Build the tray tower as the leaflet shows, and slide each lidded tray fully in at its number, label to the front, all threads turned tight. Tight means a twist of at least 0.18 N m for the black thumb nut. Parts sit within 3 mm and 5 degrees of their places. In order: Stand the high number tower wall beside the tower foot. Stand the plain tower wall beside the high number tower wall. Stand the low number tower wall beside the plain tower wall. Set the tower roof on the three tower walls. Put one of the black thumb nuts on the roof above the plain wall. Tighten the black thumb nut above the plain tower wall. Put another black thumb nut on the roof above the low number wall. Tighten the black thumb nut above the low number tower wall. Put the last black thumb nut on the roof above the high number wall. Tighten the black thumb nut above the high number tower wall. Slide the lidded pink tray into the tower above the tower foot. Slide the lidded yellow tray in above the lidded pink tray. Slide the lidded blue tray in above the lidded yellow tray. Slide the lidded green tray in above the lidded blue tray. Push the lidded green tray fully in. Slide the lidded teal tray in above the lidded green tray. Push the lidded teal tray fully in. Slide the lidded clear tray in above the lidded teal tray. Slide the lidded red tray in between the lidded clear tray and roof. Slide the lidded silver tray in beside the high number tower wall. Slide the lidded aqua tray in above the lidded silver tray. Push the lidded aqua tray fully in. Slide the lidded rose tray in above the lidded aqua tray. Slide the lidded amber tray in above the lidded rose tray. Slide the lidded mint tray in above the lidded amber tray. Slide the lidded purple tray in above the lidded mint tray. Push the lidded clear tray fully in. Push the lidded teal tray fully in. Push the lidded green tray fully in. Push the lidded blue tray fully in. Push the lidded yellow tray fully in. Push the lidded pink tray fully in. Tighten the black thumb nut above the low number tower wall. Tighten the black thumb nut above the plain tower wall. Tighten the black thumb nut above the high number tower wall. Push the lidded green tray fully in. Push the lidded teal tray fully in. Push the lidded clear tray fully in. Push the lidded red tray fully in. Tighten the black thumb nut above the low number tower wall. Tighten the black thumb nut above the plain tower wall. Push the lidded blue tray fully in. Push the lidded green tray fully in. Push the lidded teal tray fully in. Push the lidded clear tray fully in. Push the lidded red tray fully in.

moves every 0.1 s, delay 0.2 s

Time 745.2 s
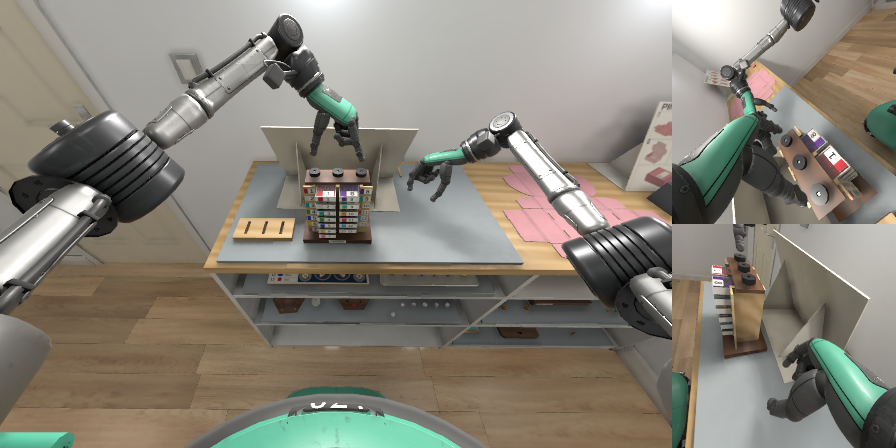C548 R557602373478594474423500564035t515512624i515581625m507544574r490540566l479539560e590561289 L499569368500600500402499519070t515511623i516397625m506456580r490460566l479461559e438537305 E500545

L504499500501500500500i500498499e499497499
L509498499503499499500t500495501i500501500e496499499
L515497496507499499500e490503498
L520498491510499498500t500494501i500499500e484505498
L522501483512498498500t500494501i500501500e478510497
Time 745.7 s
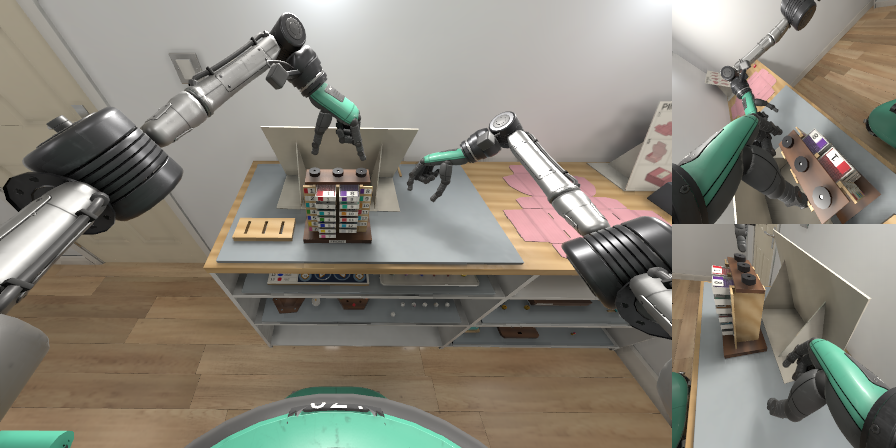C548 R557602373478594474423500564035t515512624i515581625m507544574r490540566l479539560e590561289 L501568368500600502402500518067t515511623i515400625m506456574r490460566l479461559e437536305 E500545

L522503476513498497500t500494500i500502499
L519507468514498497500t500494500i500506499
L515509463514498497500t500494500i500504498
L511513460514498498500t500494500i500503498
L509517459515498498500t500494500i500506499
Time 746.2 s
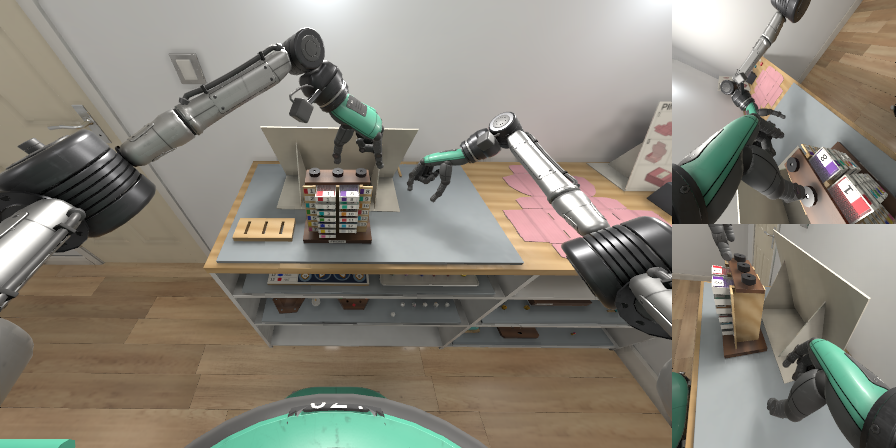C548 R557602373478594474423500564035t515512624i515581625m507544574r490540566l479539560e590561289 L512569359503597525401499514055t515501624i515407627m506456574r490460566l479461559e425542302 E500545

L504523462516498498500t500495500
L500528467515499498500t500495500i500506500e476513486
L494532477515499498500t500498500i500502500e476517484
L488536486516498498500t500490500i500510500m500500498r500500498l500500499e478521482
L484538495516498498500t500498500i500501500m501500500r499500500l500500501
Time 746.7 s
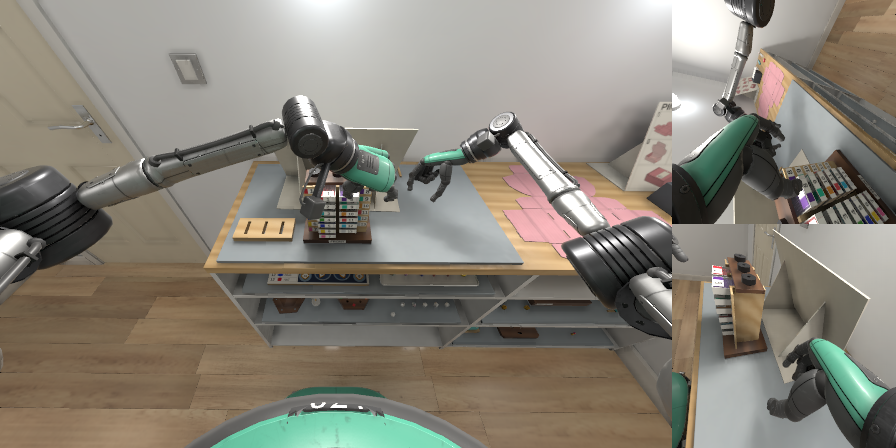C548 R557602373478594474423500564035t515512624i515581625m507544574r490540566l479539560e590561289 L515580340504586551401499510043t515493624i515415625m506456574r490460566l479461559e410549296 E500545

L481537503516498498500t500499500m500500501r499500500l500500501
L479538508516498499500m500500501r500500501l500500501
L478537511516497499500
L480533511515497499500
L483529510513498500500
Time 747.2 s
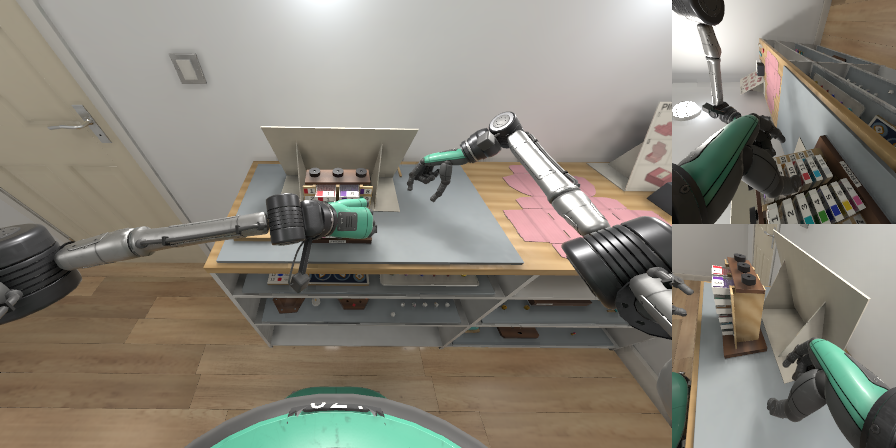C548 R557602373478594474423500564035t515512624i515581625m507544574r490540566l479539560e590561289 L505601340504565576400500506038t515490624i515417625m506456574r490460566l479461560e398564282 E500545

L487521507510499500500
L492513505507499500500
L496506502
L499502501
hold
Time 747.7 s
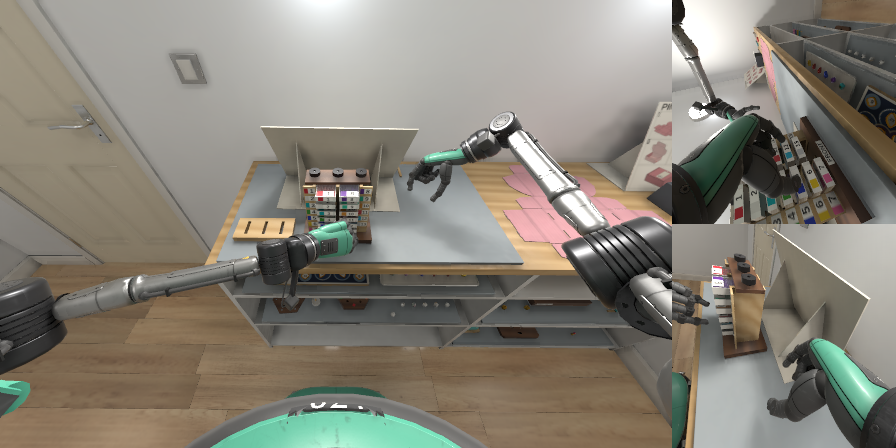C548 R557602373478594474423500564035t515512624i515581625m507544574r490540566l479539560e590561289 L498612344502551586400500503038t515490624i515417625m506456574r490460566l479461560e396572274 E500545

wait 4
L500499500
hold
hold
L500500505
L501501509
L501501510
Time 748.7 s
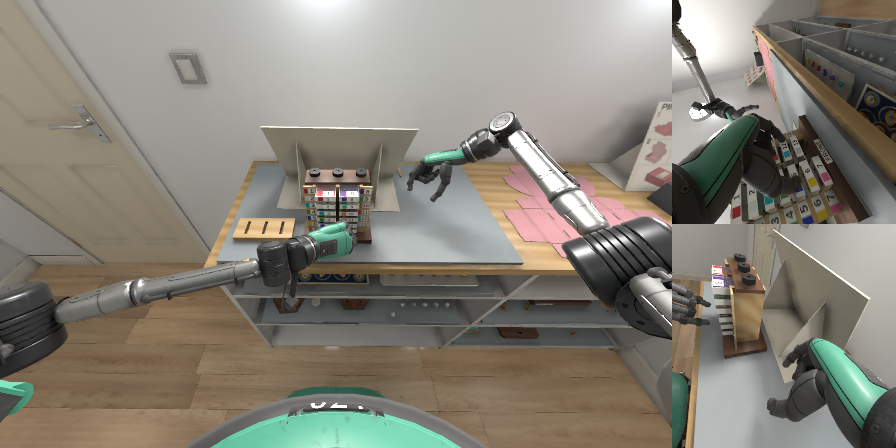C548 R557602373478594474423500564035t515512624i515581625m507544574r490540566l479539560e590561289 L498613345502550587400500503038t515490624i515417625m506456574r490460566l479461560e396573274 E500545

L500501509
L500500508
L500499506
L500499503
L500500502
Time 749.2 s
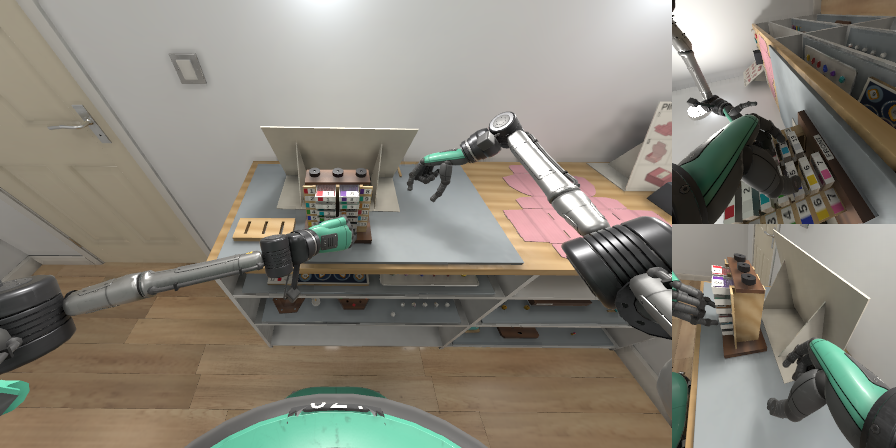C548 R557602373478594474423500564035t515512624i515581625m507544574r490540566l479539560e590561289 L498613349502550587400500503038t515490624i515417625m506456574r490460566l479461560e398572275 E500545

L500500502t499500500
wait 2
L500500500t498500500
hold
L500500499
Lt498500500
L500500498
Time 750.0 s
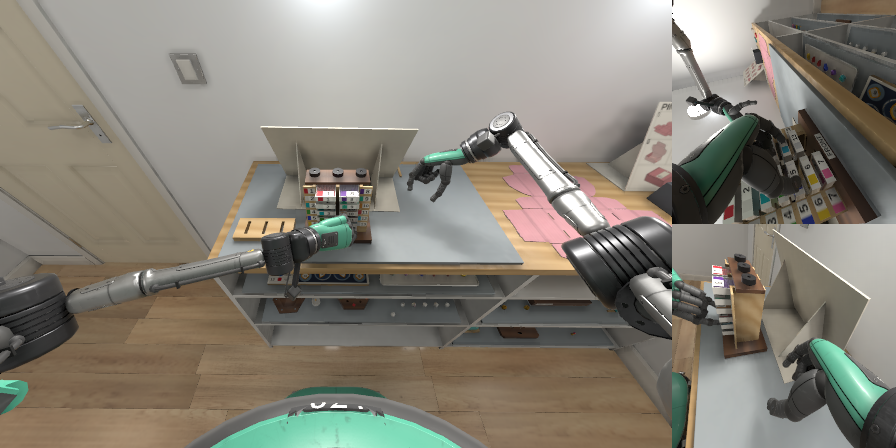C548 R557602373478594474423500564035t515512624i515581625m507544574r490540566l479539560e590561289 L498613350502550587400500502038t515490624i515417625m506456574r490460566l479461560e398572276 E500545

L500499496
L500498495t501500500
L499494495
L499490496
L500487498
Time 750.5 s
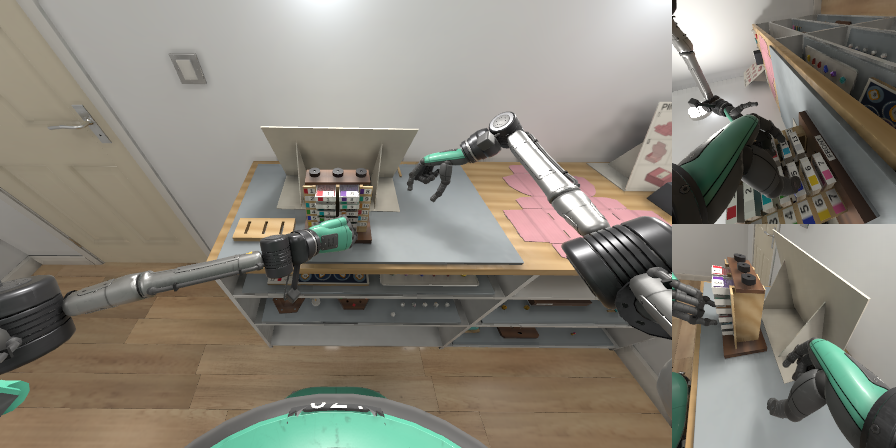C548 R557602373478594474423500564035t515512624i515581625m507544574r490540566l479539560e590561289 L498613348502550587400500503038t514490624i515417625m506456574r490460566l479461560e398572275 E500545

L500488500
L500492503
L500496505
L501499505
L501499504
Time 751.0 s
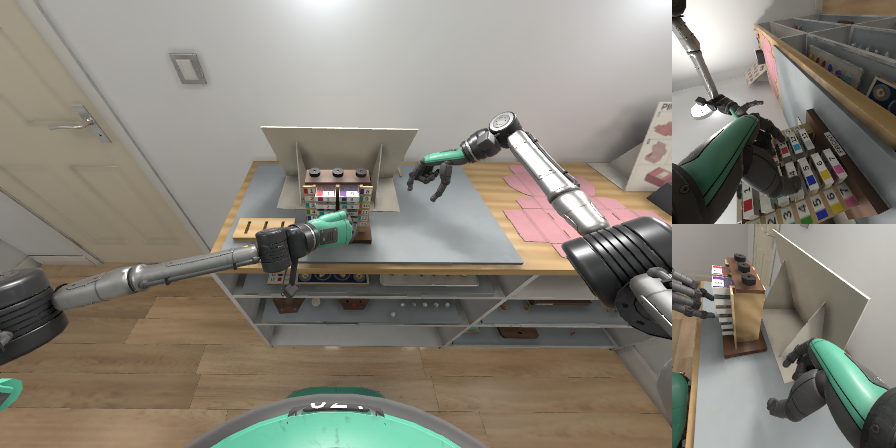C548 R557602373478594474423500564035t515512624i515581625m507544574r490540566l479539560e590561289 L498607349502550587400500503038t515490624i515417625m506456574r490460566l479461560e396569276 E500545

L500499503
L499500503
hold
hold
L500500501
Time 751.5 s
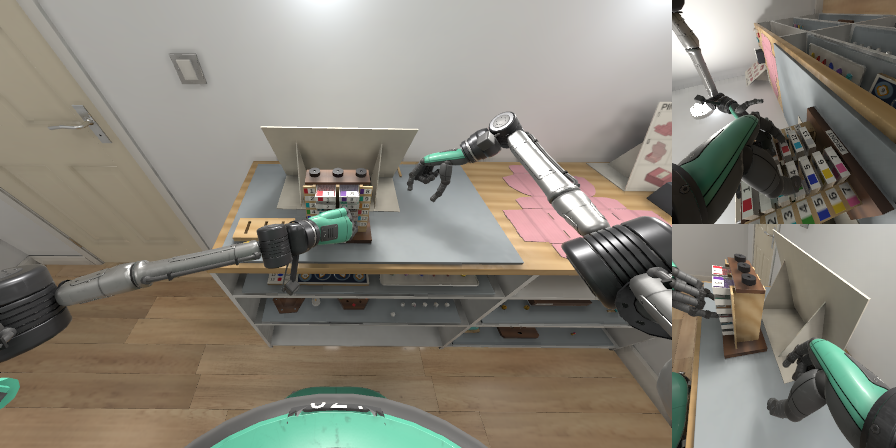C548 R557602373478594474423500564035t515512624i515581625m507544574r490540566l479539560e590561289 L498607350502550587400500503038t516490624i515417625m506456574r490460566l479461560e397569277 E500545

Lt499500500
L500500500
L500500499
hold
L500500498
L499499496
L499498495
L500494495
L501489495
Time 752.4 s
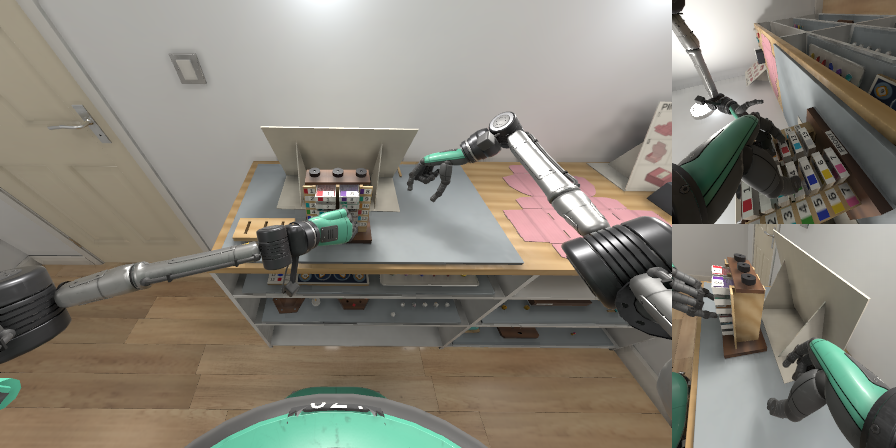C548 R557602373478594474423500564035t515512624i515581625m507544574r490540566l479539560e590561289 L498607349502550587400500503038t515490624i515417625m506456574r490460566l479461560e397569277 E500545

L500487498
L500488501
L500492503
L500496505
L500499505
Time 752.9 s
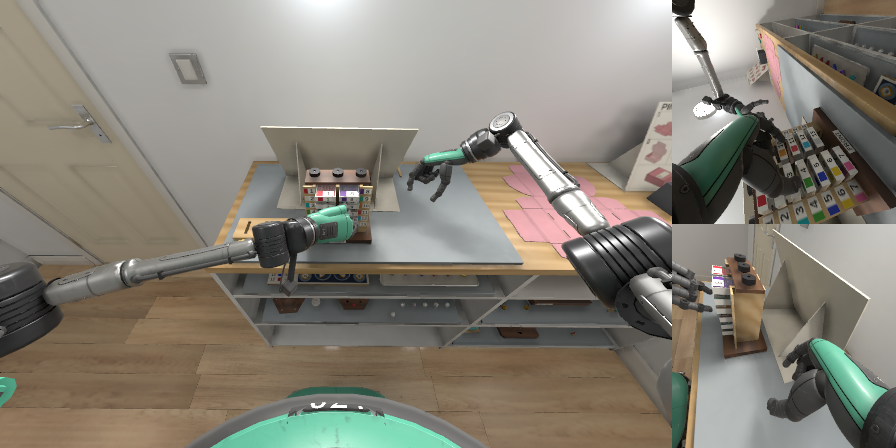C548 R557602373478594474423500564035t515512624i515581625m507544574r490540566l479539560e590561289 L498602348502550587400500503038t515490624i515417625m506456574r490460566l479461560e396567277 E500545

L500500504
L500500503
L500500503
hold
hold
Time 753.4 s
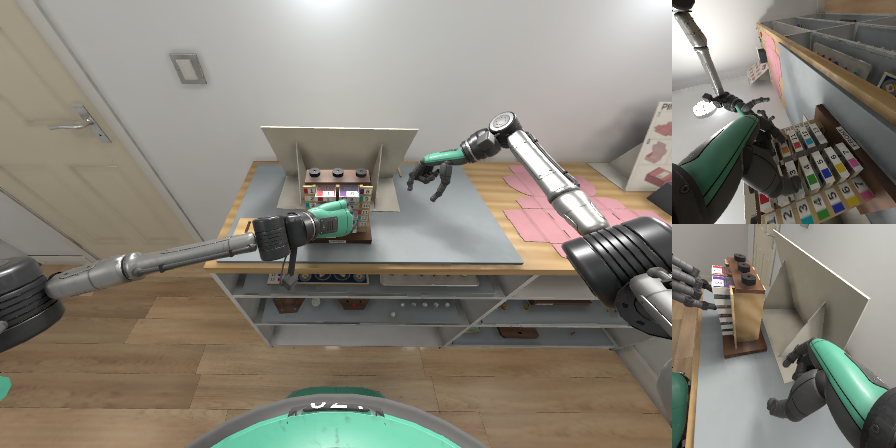C548 R557602373478594474423500564035t515512624i515581625m507544574r490540566l479539560e590561289 L498601350502550587400500503038t515490624i515417625m506456574r490460566l479461560e396566278 E500545

L500500501
hold
L500500500
L500500499
hold
L500500498
L500499496
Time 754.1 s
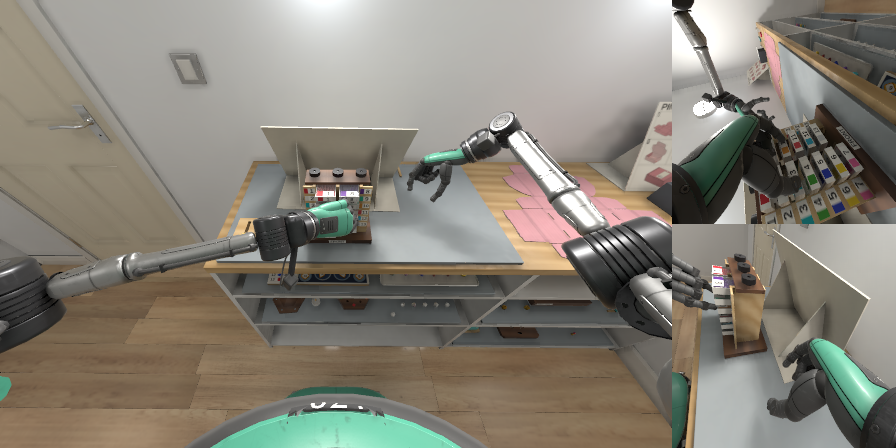C548 R557602373478594474423500564035t515512624i515581625m507544574r490540566l479539560e590561289 L498601350502550587400500502038t515490624i515417625m506456574r490460566l479461560e396566278 E500545

L500498495
L500494495e497495501
L499490495e497492502
L499487498
L500487500
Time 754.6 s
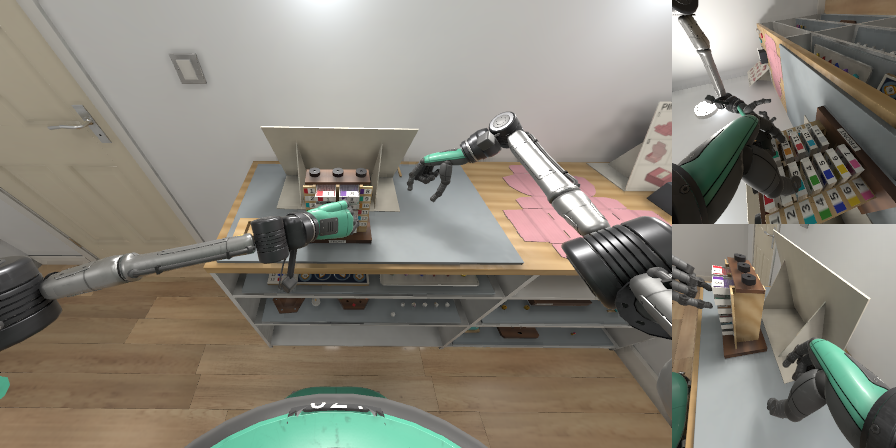C548 R557602373478594474423500564035t515512624i515581625m507544574r490540566l479539560e590561289 L498600348502550587400500503038t515490624i515417625m506456574r490460566l479461560e395566278 E500545

L500492503
L501496505
L501499505
L500499504
L500499503
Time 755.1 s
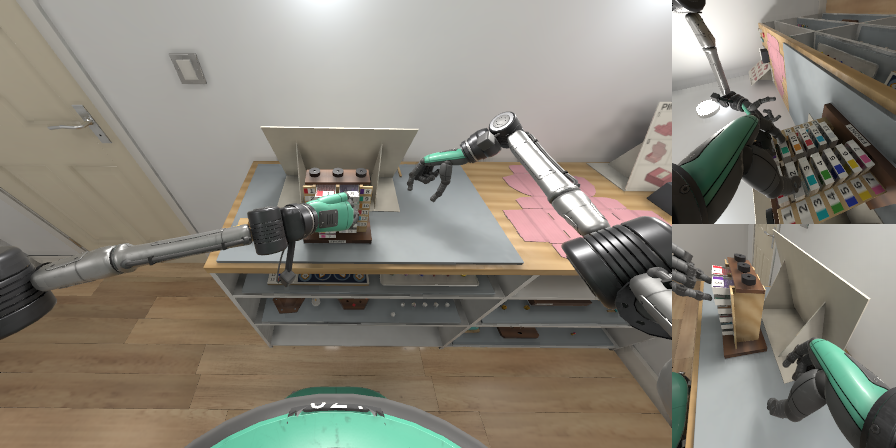C548 R557602373478594474423500564035t515512624i515581625m507544574r490540566l479539560e590561289 L498595349502550587400500503038t515490624i515417625m506456574r490460566l479461560e395563280 E500545

L500500503
hold
hold
hold
L499500501
L499500500
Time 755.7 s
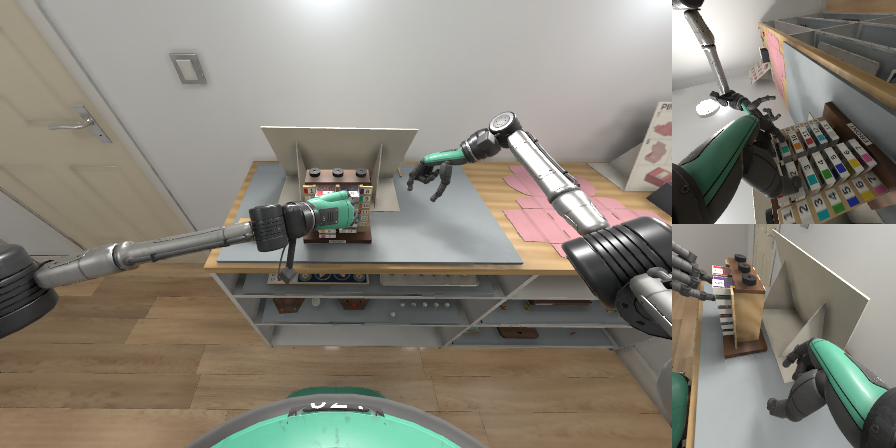C548 R557602373478594474423500564035t515512624i515581625m507544574r490540566l479539560e590561289 L498595350502550587400500502038t515490624i515417625m506456574r490460566l479461560e395563280 E500545

hold
L500500499
hold
L500500498
L500499496
L500498495
L500494495
L500489496
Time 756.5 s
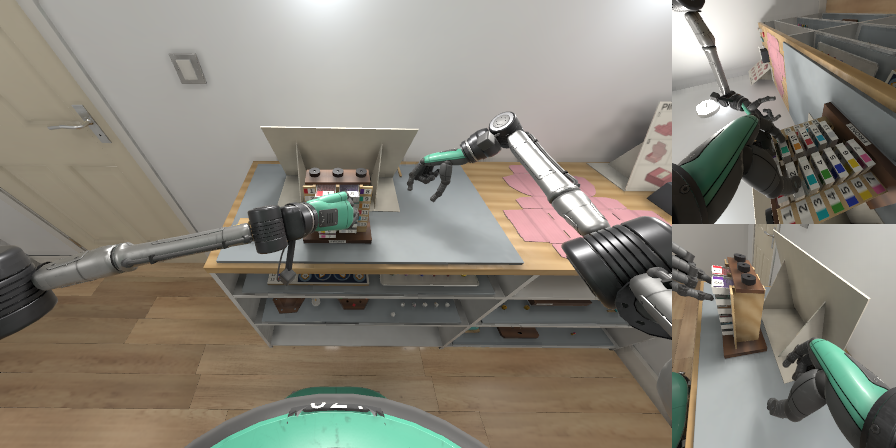C548 R557602373478594474423500564035t515512624i515581625m507544574r490540566l479539560e590561289 L498595349502550587400500503038t515490624i515417625m506456574r490460566l479461560e395563279 E500545

L500487498
L500488500
L500492503
L500495505
L500498505
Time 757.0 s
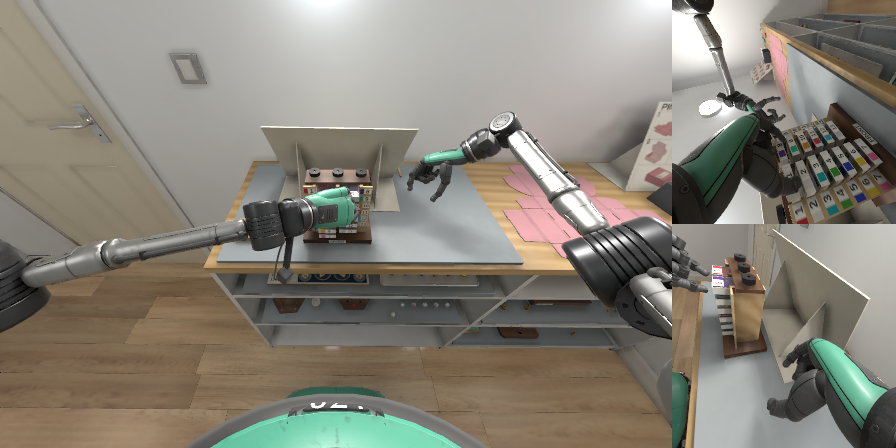C548 R557602373478594474423500564035t515512624i515581625m507544574r490540566l479539560e590561289 L498590347502550587400500502038t515490624i515417625m506456574r490460566l479461560e394561280 E500545

L500500504
L500500503
L500500503
hold
hold
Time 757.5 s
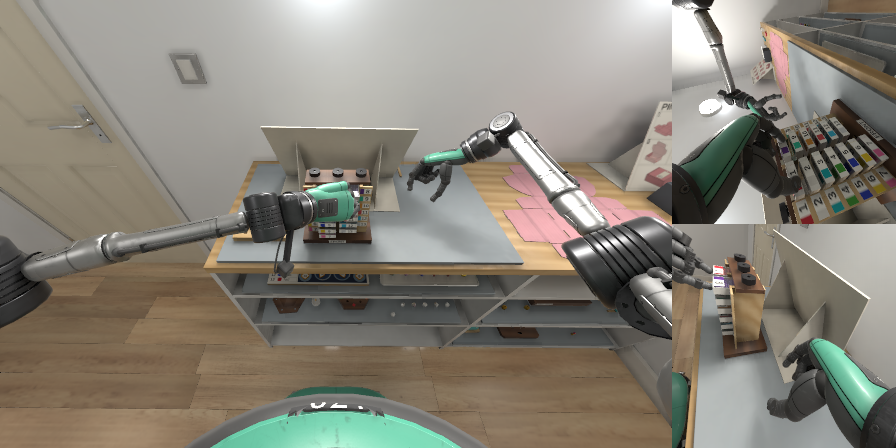C548 R557602373478594474423500564035t515512624i515581625m507544574r490540566l479539560e590561289 L498589350502550587400500503038t515490624i515417625m506456574r490460566l479461560e395560281 E500545

L500500501
L500500500
L500500499
hold
L500500499
hold
L500500498
hold
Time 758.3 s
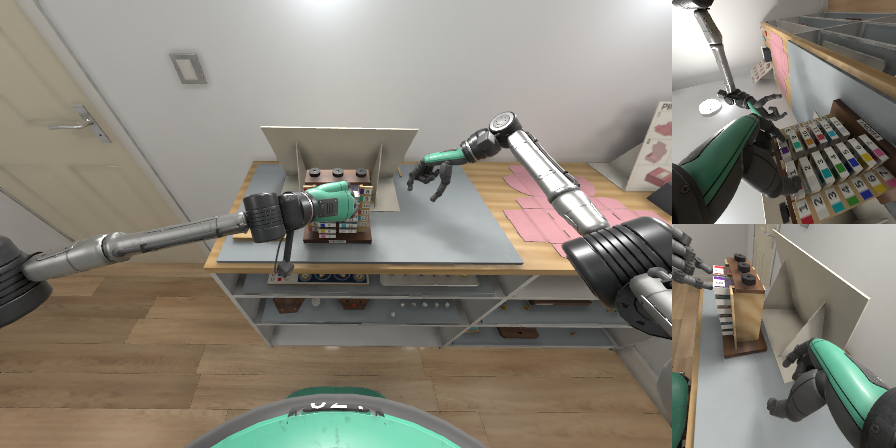C548 R557602373478594474423500564035t515512624i515581625m507544574r490540566l479539560e590561289 L498589350502550587400500502038t515490624i515417625m506456574r490460566l479461560e395560281 E500545

L500500497
L500500496
L500499494
L500499491
L499499491
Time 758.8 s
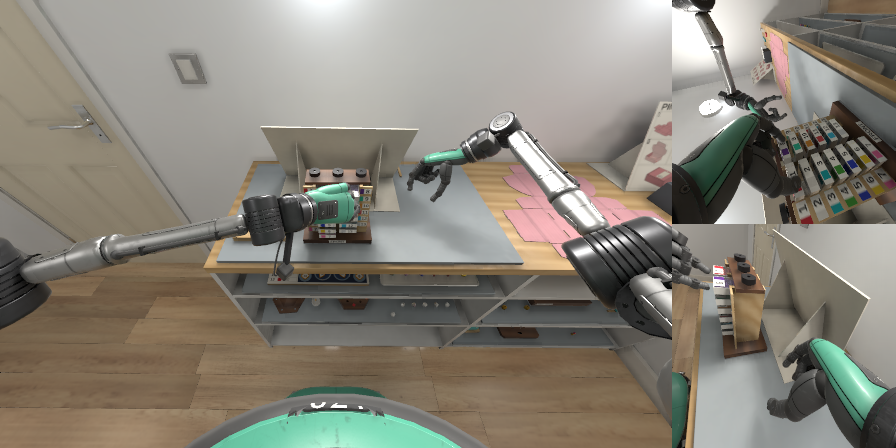C548 R557602373478594474423500564035t515512624i515581625m507544574r490540566l479539560e590561289 L498589348502550587400500503038t515490624i515417625m506456574r490460566l479461560e394560280 E500545

L497497491499499500500
L490494486495497500500
L483490480490495500500
L473487477485492499500
L464486476480490499500
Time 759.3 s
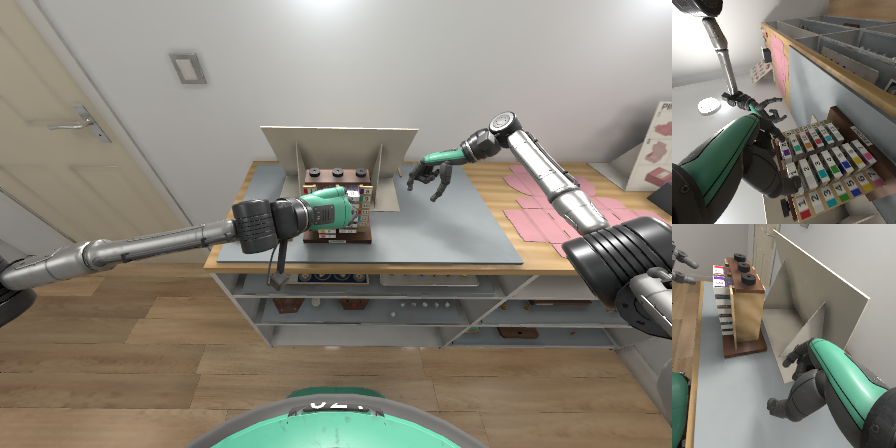C548 R557602373478594474423500564035t515512624i515581625m507544574r490540566l479539560e590561289 L494587340499556583400500498038t515490624i515417625m506456574r490460566l479461560e390558277 E500545

L457489480477489498500
L454493488477488497500
L453502500477488496500
L453510511476488495500
L456517522476488494500
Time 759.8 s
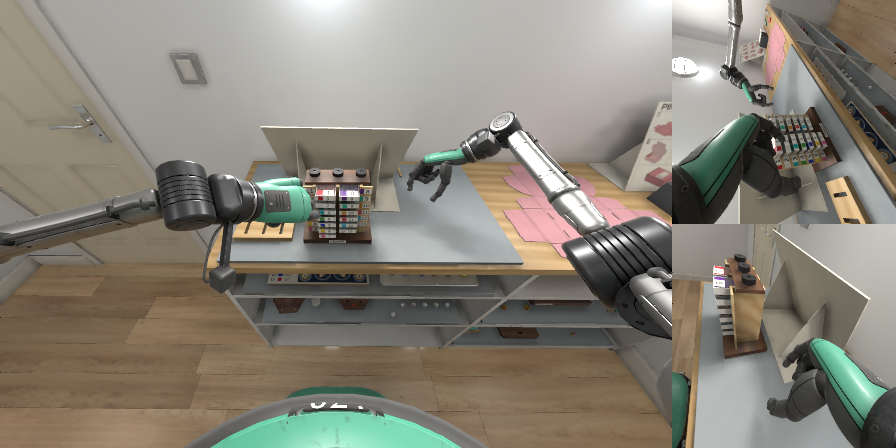C548 R557602373478594474423500564035t515512624i515581625m507544574r490540566l479539560e590561289 L474584331489581558402501481038t515490624i515417625m506456574r490460566l479461560e380548268 E500545

L459521529477488493500
L463524534478488492500e504502508
L465524537479488491500
L469522539480489490500
L472520541480489490500
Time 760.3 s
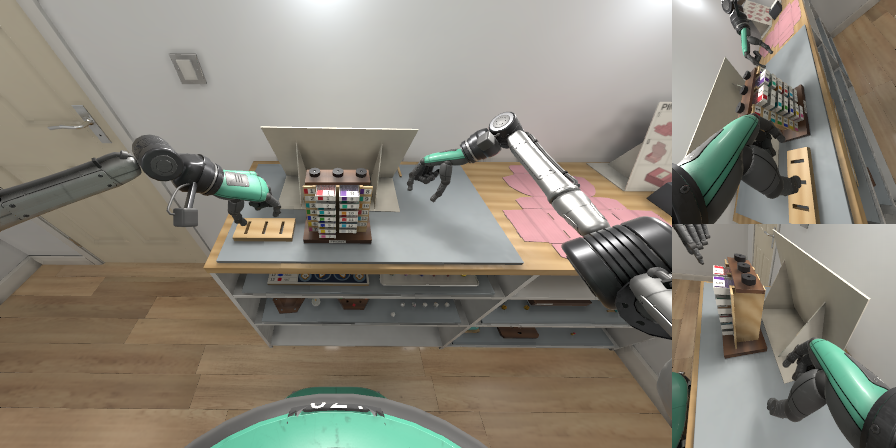C548 R557602373478594474423500564035t515512624i515581625m507544574r490540566l479539560e590561289 L452595344493598516409500459038t515490624i515417625m506456574r490460566l479461560e378545264 E500545

L477513543482489490500
L482507543484489491500
L489502539487491492500
L494498534489492493500
L497497524493494495500
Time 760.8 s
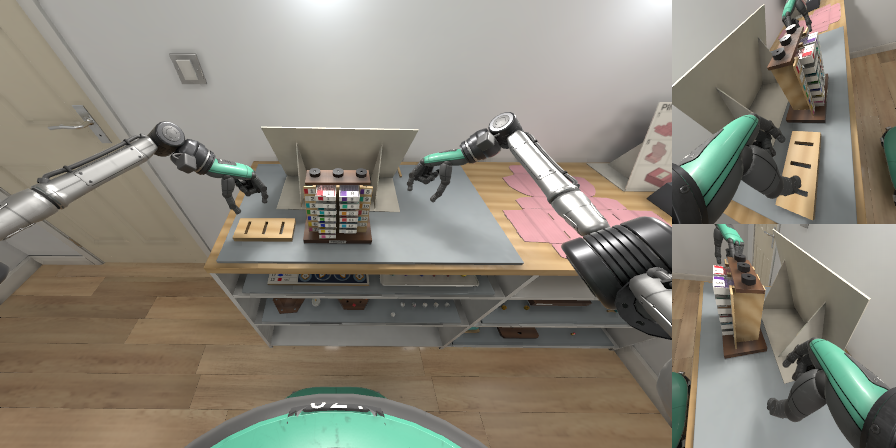C548 R557602373478594474423500564035t515512624i515581625m507544574r490540566l479539560e590561289 L440603364513598482418500442038t515490624i515417625m506456574r490460566l479461560e390551279 E500545

L498498514496497497500
L498499506
L499499502500499500500
hold
hold
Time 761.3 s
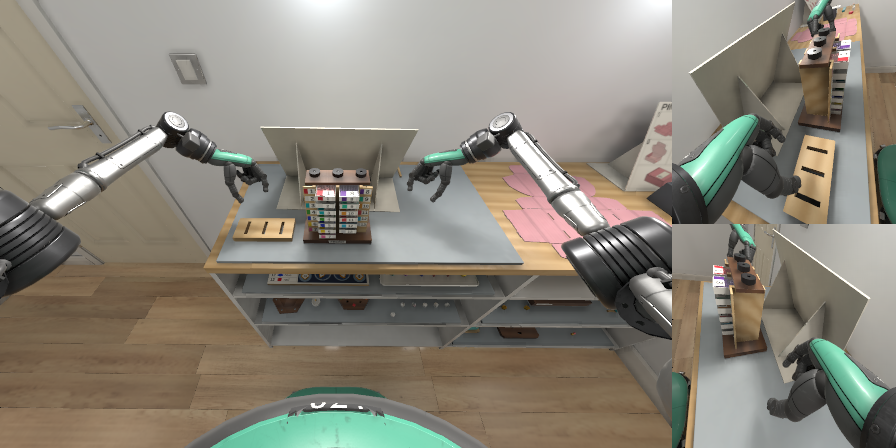C548 R557602373478594474423500564035t515512624i515581625m507544574r490540566l479539560e590561289 L440602373521594474422500437038t515490624i515417625m506456574r490460566l479461560e402552290 E500545

hold
hold
hold
hold
hold
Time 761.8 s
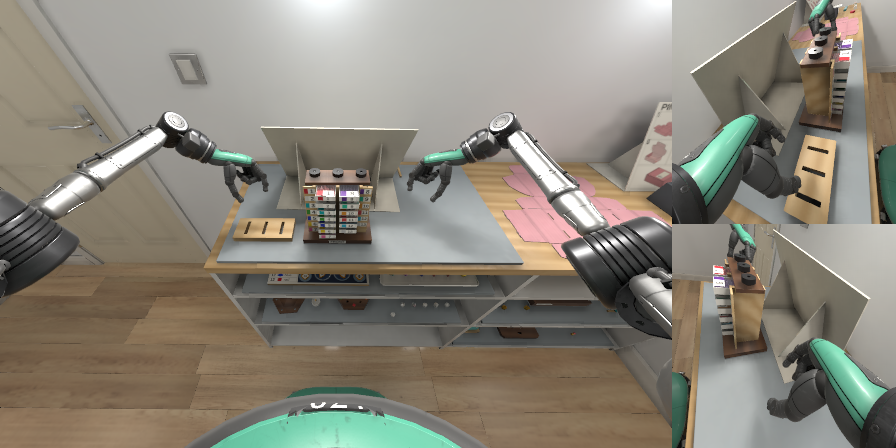C548 R557602373478594474423500564035t515512624i515581625m507544574r490540566l479539560e590561289 L439602373521594474423500437038t515490624i515417625m506456574r490460566l479461560e402552290 E500545

hold
hold
hold
hold
hold
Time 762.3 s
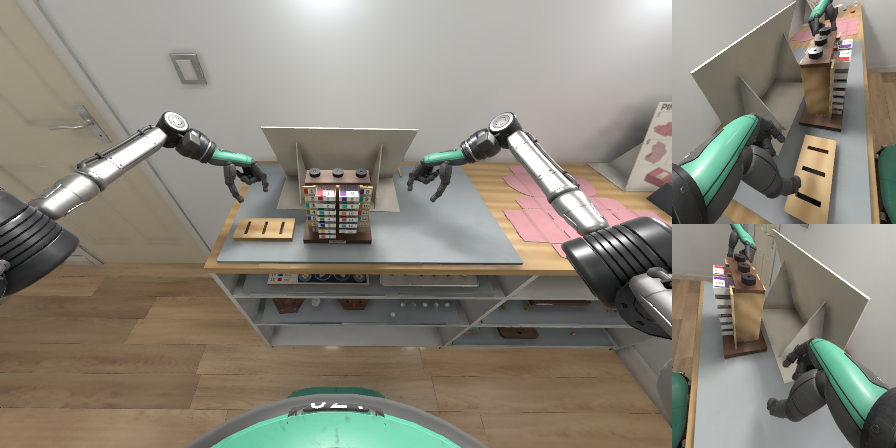C548 R557602373478594474423500564035t515512624i515581625m507544574r490540566l479539560e590561289 L439602373521594474423500437038t515490624i515417625m506456574r490460566l479461560e402552290 E500545

done
